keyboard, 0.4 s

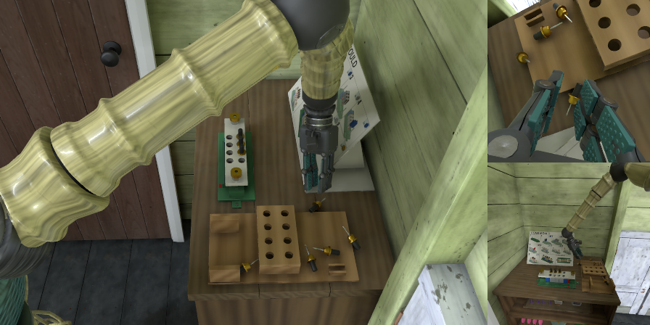R 187 929 774, 3 88 -47, -78 31 54, 26. Base. Camera 1852, 0 74 67, 100 0 0

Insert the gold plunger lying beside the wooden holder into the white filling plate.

> a15 f35 s23 i20 e5 j2 x1
